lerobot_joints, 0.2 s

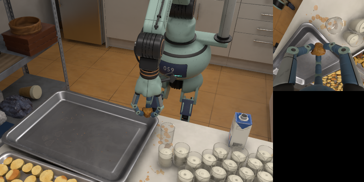R joints -2 34 89 -1 48 -10, 536 22 123, 0 -1 -100, 98 22 0, 29, tips 0 -22 146, 21 12 146, -19 11 146. Torso joints 263. Camera 1229 236 720, -77 -28 -58, -35 94 1
{"j1.pos": -2.4, "j2.pos": 34.2, "j3.pos": 88.9, "j4.pos": -1.0, "j5.pos": 48.4, "j6.pos": -9.7, "grip.pos": 21, "thumb_x.pos": 0.0, "thumb_y.pos": -21.7, "thumb_z.pos": 146.2, "index_x.pos": 20.8, "index_y.pos": 12.0, "index_z.pos": 146.1, "middle_x.pos": -19.1, "middle_y.pos": 11.0, "middle_z.pos": 146.3, "t1.pos": 262.6}

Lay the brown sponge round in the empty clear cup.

{"j1.pos": -6.8, "j2.pos": 33.4, "j3.pos": 88.0, "j4.pos": -1.1, "j5.pos": 50.3, "j6.pos": 2.3, "grip.pos": 19, "thumb_x.pos": 0.0, "thumb_y.pos": -21.6, "thumb_z.pos": 145.8, "index_x.pos": 20.1, "index_y.pos": 11.8, "index_z.pos": 146.2, "middle_x.pos": -17.7, "middle_y.pos": 10.1, "middle_z.pos": 145.8, "t1.pos": 262.6}
